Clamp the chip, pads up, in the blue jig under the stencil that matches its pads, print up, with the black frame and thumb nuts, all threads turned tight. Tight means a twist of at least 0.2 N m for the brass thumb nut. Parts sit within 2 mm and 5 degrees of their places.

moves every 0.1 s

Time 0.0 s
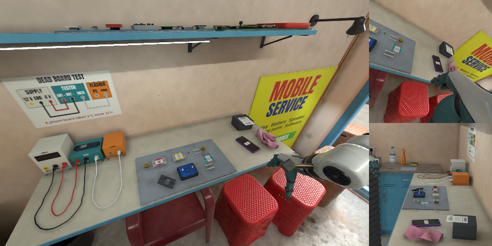C534 R582609325500600500504500600096t515488623i521606624m504606625r487607622l472604602e626559235

R498499501
B499500503
B497499512
B494498524
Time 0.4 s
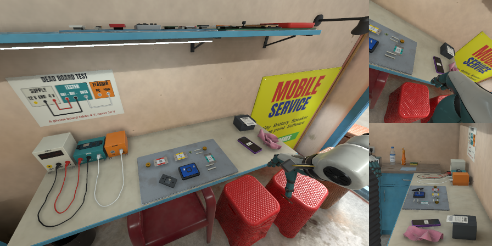C534 R582609325500600500504500600096t515488623i521606624m504606625r487607622l472604602e626557234

R498498501 B491498535
B489497545
B486496555
B484495564
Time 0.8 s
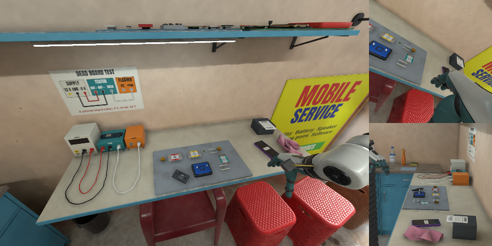C535 R582609325500600500504500600096t515488623i521606624m504606625r487607622l472604602e626558233

B483495570
B481494576
B481494577
B480494580
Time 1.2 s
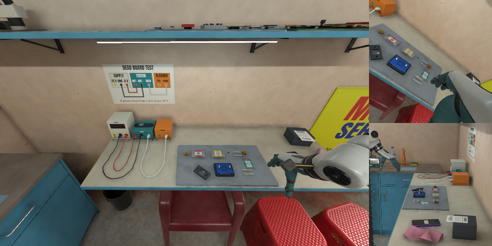C534 R582609325500600500504500600096t515488623i521606624m504606625r487607622l472604602e626558232

B480494578
B481494575
B482494573
B484495566
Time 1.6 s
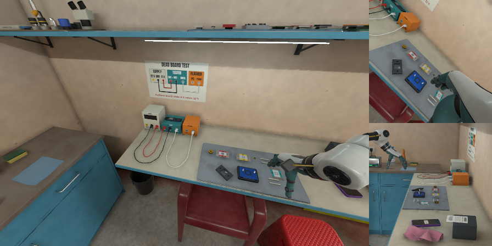C534 R582609325500600500504500600096t515488623i521606624m504606625r487607622l472604602e626558235

B486496558
B488496548
B490497538
B493498527
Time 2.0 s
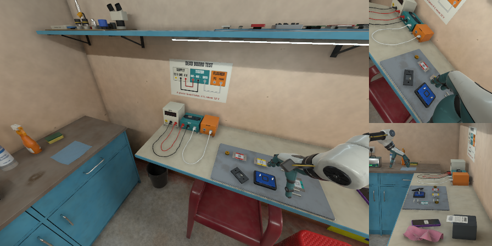C534 R582609325500600500504500600096t515488623i521606624m504606625r487607622l472604602e626559234

B496499515
hold
hold
hold
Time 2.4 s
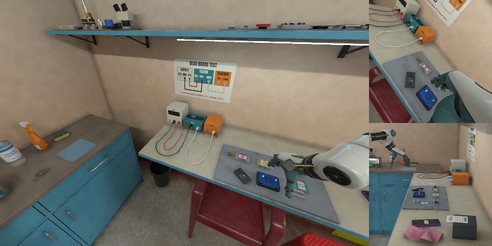C534 R582609325500600500504500600096t515488623i521606624m504606625r487607622l472604602e626559235

Rm500499500 B500500500
Ri498500500m500488501r500494501l500499500
Ri496500500m500457488r500467498l502482507
Ri495500500m502442464r502438474l505451500
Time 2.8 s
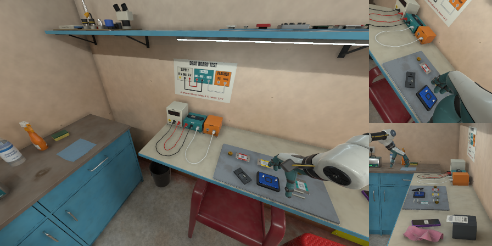C534 R582609325500600500504500600094t515488623i519606624m504589625r487595623l472600604e626558235

Rm502456455r502445453l507438474
Ri498500500m502481466r503470452l505457455
Rm501495485l503484459
Rm500498493l500499480
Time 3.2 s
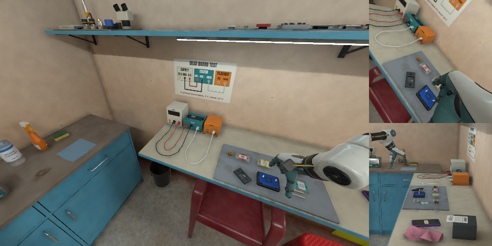C534 R582609325500600500504500600071t515488623i516605624m506544579r490540571l478538564e626558235

Rm500500495
Rr500500498l501500498
R497499501500500501500l501501499
R495499501500501502500r500500498
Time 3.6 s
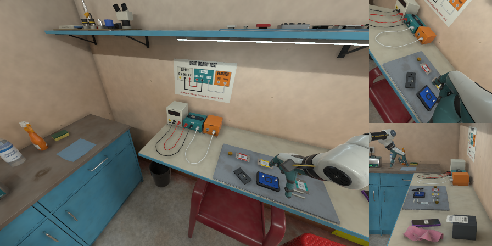C534 R582609325499600500505500600072t515488623i515606624m506544574r490540568l479539560e626557235

R493498501499503504500r500500498
R490498501499503507500
R489498500499504509500
R487498500498506510500r500501499
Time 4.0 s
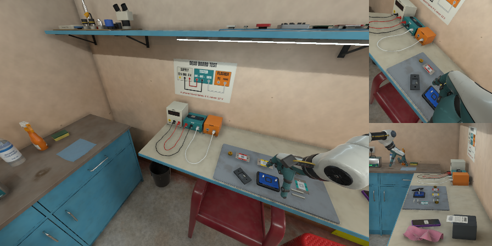C534 R578609324488599499510502599072t515488623i515606624m506544574r490540567l479539560e626556235

R484497500498507512500
R482496500498507514500
R481495500497508516500
R480494501496510518500
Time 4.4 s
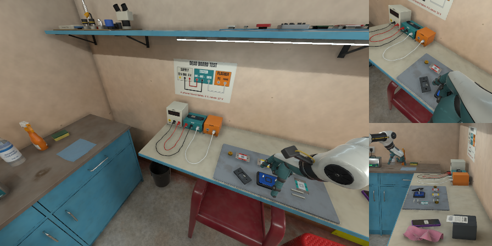C534 R570607324466594498520510597072t515488623i515606624m506544574r490540566l479539560e626559235

R479492501495512520500
R478490501494513522500
R478489502493514524500e500496499
R479487503493515524500e501496500
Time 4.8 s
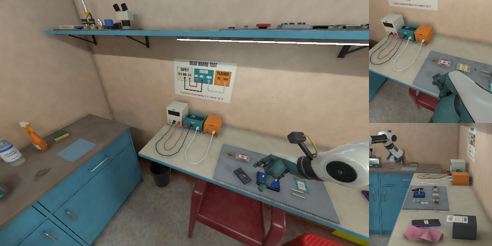C534 R561603324437578500533527590072t515488623i515606624m506544574r490540566l479539560e626561235

R479485504491516526500e500501499
R479482505489517528500e499505498
R482481507488518529500e500506498
R484480508487519530500e500506500
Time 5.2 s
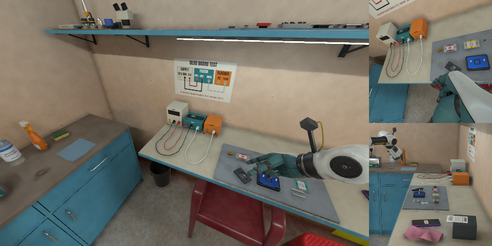C534 R553594326412547510538556574072t515488623i515606624m506544574r490540566l479539560e626561235

R487478510485520532500e500506499
R490478511483521533500e501507500
R494478513481521533500e499508498
R498478515480522534500e499508499
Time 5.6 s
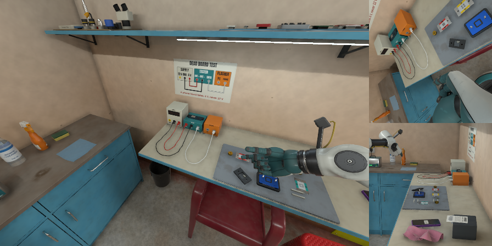C534 R550583331406506533521587544072t515488623i515606624m506544574r490540566l479539560e626562234

R503480517479522535500e499510499
R507481518477522537500
R511483519475522539500
R515484521473523541500
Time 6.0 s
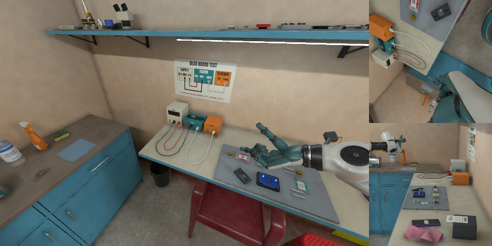C534 R555575340428476565477597510072t515488623i515606624m506544574r490540566l479539560e626565234

R521487522472523543500
R526489523473523545500
R531491523475522546500
R533494522478519544500
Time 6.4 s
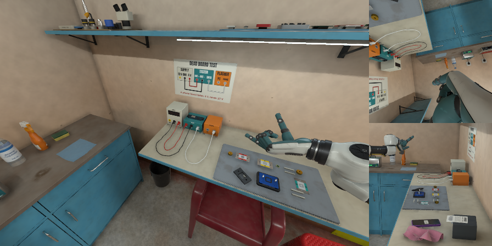C534 R569571350473474593422562494072t515488623i515606624m506544574r490540566l479539560e625569233

R537497521480518544500e496520496
R539501519481517543500
R538504516482516542500
R538512514483515543500e494526498
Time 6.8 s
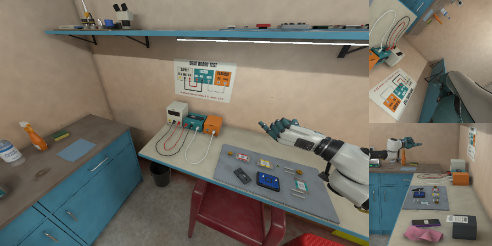C534 R588573358507496600400502507072t515488623i515606624m506544574r490540566l479539560e623578232

R537518513483514543500e493524497
R534524511483513542500e492523498
R531529509482512543500e491523497
R526532506483511543500e492523498
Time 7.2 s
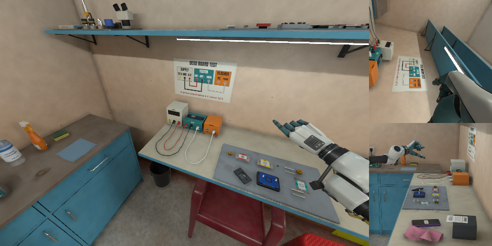C534 R603586362516531594421447531072t515488623i515606624m506544574r490540566l479539560e620586231

R522539505482511544500
R519547505479513545500
R513550505478514539500
R507544505480513527500
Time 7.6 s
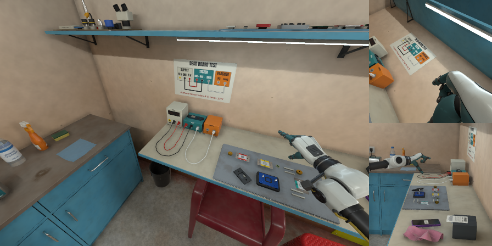C534 R610608363503563577471427561072t515488623i515606624m506544574r490540566l479539560e614599231

R503534505482512515500
R502526505484511507500
R502521504485511504500
R502519502486511503500
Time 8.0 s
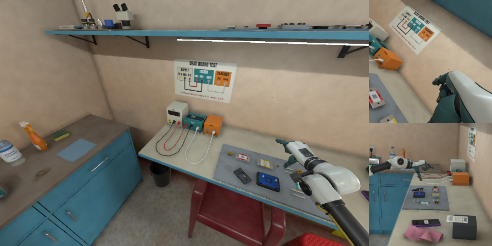C534 R612620364505580560491441580072t515488623i515606624m506544574r490540566l479539560e606610237

R501517501486511503500
R500515500487511503500
R498513499488511503500
R497512498488510503500
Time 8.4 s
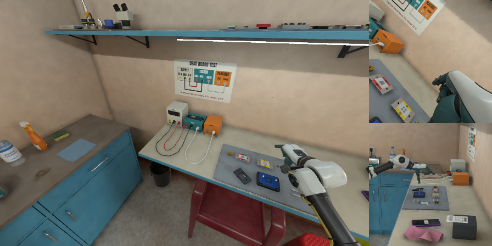C534 R612628363509590543507457590072t515488623i515606624m506544574r490540566l479539560e598617244

R495510497488510504500
R494508496489510504500
R493507496490509504500
R493506496490509504500
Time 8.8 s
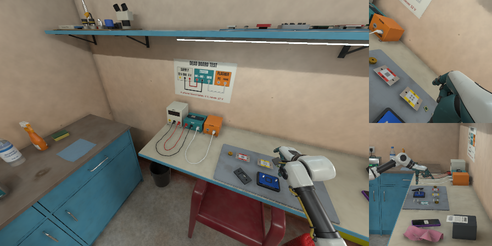C534 R610632361508596527522472593072t515488623i515606624m506544574r490540566l479539560e591621251

R492504495490509503500
R492503495491508503500
R492502495492507503500
R492501495493507503500
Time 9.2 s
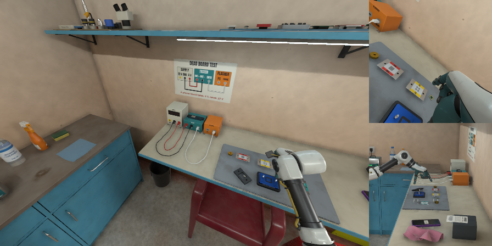C534 R607635359505599513535486593072t515488623i515606624m506544574r490540566l479539560e585623257

R491500495494506503500
R491500495494506502500
R492499495495505502500
R493499496495504502500
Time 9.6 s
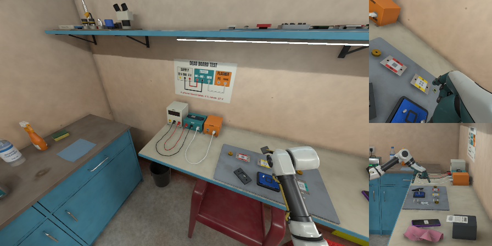C534 R604635357502600505542494590072t515488623i515606624m506544574r490540566l479539560e580624261

R494499496496503502500
R495499497497503501500
R496498497498503501500
R496497498498502501500
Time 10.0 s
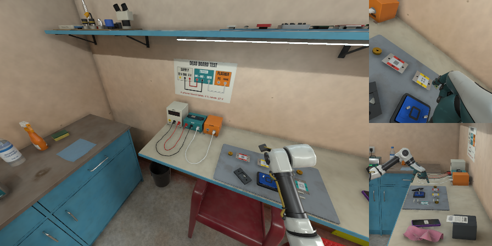C534 R602635355500600501547499589072t515488623i515606624m506544574r490540566l479539560e578624263

hold
hold
R499499499
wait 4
R498497499
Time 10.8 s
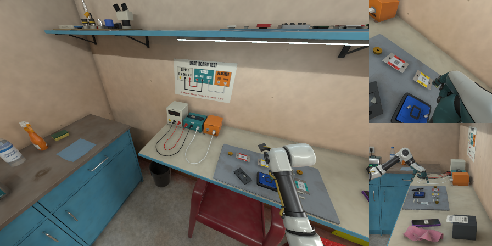C534 R602635355500600500547500588072t515488623i515606624m506544574r490540566l479539560e577624264

R498496498
hold
hold
hold
R507503506500502500500t500509502i500491502
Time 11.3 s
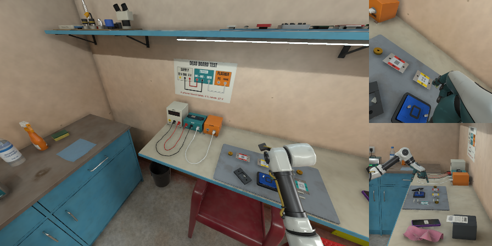C534 R602635355500600500547500588072t515488623i515606624m506544574r490540566l479539560e578624264

R517507514500505500500t500512501i500489501
R527511521500508499500t500512501i500487501
R532514525500511499500t500509498i500489493
R534516527500514499500t500510492i500487486
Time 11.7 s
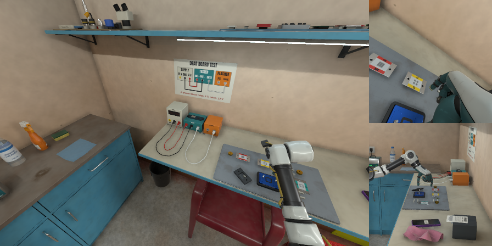C534 R612640363500600499556501583050t515502624i515589624m506544574r490540566l479539560e578620271

R534515527501515499500t500512485i500488483
R532515525501514499500t501510485i501490489
R529516522501511499500t501511489i501490495
R522516516501508499500t501512495i501490499
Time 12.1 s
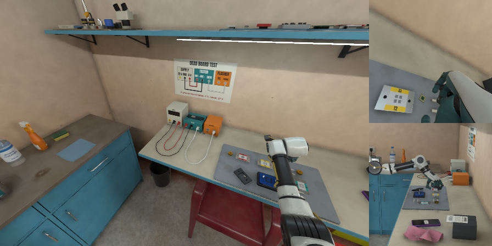C535 R627648374499600499571501570028t516516608i516574608m506544574r490540566l479539560e576611284

R513514510501505499500i501495500
R506508504501503499500t500503499i500496500
Ri500498500
R499498499t500499500
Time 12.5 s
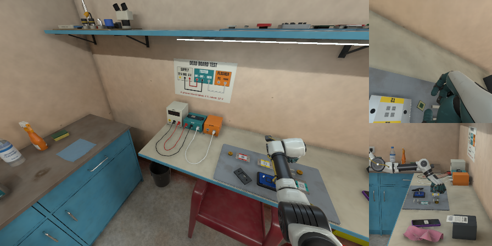C535 R630652377500600500574500567016t517524606i517568608m506544574r490540566l479539560e575606288

Rt500502500
R499499499
R499504499500501500500i500496499m500500499r500500499l500500499
R499511499500502500500t501502500i500499500m500499500
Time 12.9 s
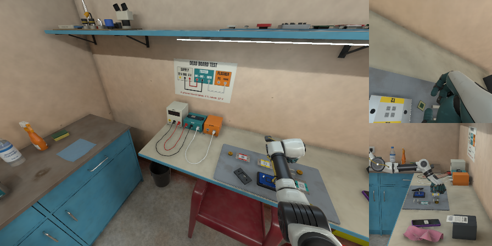C535 R631654377500600500575500566014t517526606i517566608m506544574r490540566l479539560e575606289

R499516499500502500500t501502499i501497499
R499517498500502500500t501501500i500501500m500500501
R498513498l500500501
R498508499t500500501r500500501
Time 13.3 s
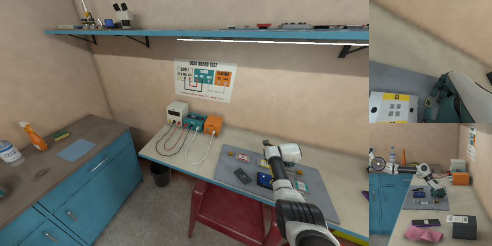C535 R631661377500600500577500564012t518527606i518566607m506543574r490540566l479539559e574606290

R499504499
hold
hold
Ri500501501
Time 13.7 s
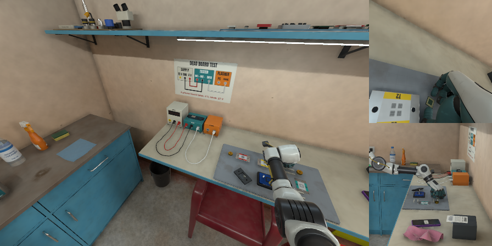C534 R631662377500600500577500564012t518528606i518566607m506543574r490540566l478539560e574605291

Rt500505500i500496501
hold
Ri500496501
Rt500502500i501495500
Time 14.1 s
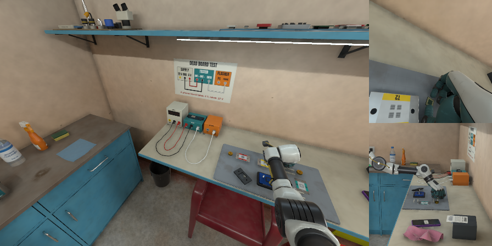C535 R631662377500600500577500564006t518532606i518563608m506543574r490540567l478539560e574605291

R497500497i501495500
Rt500502500i501495500
Rt500499499i500499499r500500499l501500499
Rt500502498i500497498m500500497r500500497l501500498
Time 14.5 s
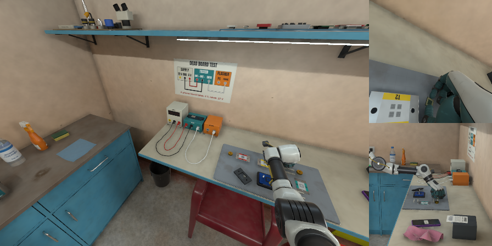C535 R631662377500600500577500564005t517532606i518561608m506543574r490540566l479539559e574605290

Rl501500497
Rt500504499i500496499m500500497r500500497
Rm500500497r500500497l500500497
Rm500500497r500500497
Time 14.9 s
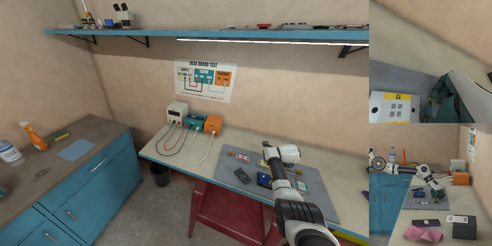C535 R631662377500600500577500564005t517532606i518561608m506544570r490540562l479539556e574605290

Rm500500497r500500497l500500498
R498499498t501503498m500500497r500500497l501501498
R498491498
R498481497m500500497r500501498l500501498
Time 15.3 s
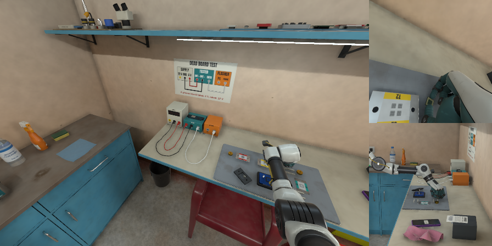C535 R630661377500600500577500564005t518532606i518561608m506544567r490540559l479540554e574606290

R494472493500497500500
R487470487500494500500
R479474481500490500500m500501499r500502499
R471483474500485500500
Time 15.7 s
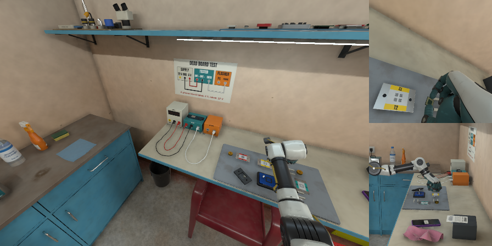C535 R624649371500600500569500572005t518532606i518561608m506544564r490542558l478541552e576613282

R466493469500482500500
R465497467499481500500
R466499469499482501500
R467503471500485501500
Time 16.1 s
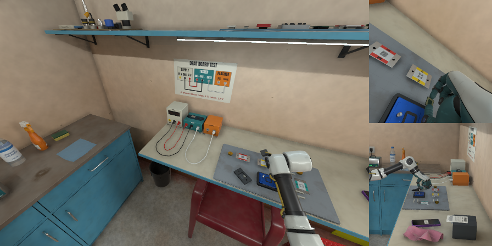C534 R610649358501600500548500588005t518532606i518561608m506545564r490542557l478541552e578624265

R473508476500489501500
R485514486500494501500
R494513495499497501500
R498507499
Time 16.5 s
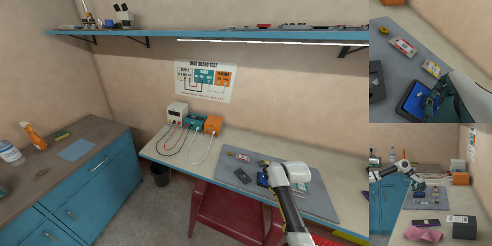C534 R604654353500600499540500591005t518532606i518561608m506545564r490542557l478541552e578628256

R499500500500500500500
hold
hold
R499502500500499500500
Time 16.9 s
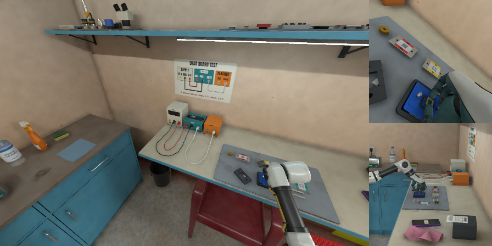C534 R604655353500600500541500591005t518532606i518561608m506545564r490542557l478541552e578628256

R499506500
R499506500
R499505500
hold
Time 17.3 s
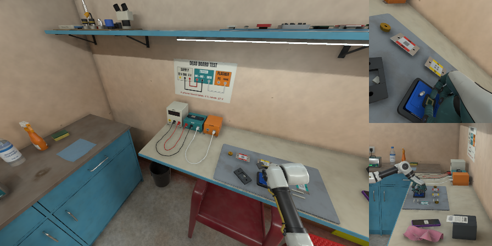C534 R604657354500600500540500592005t518532606i518561608m506545564r490542557l478541552e577628256

hold
hold
hold
R499499499
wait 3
Rt499501499i500498499
Rt500501500i500499500
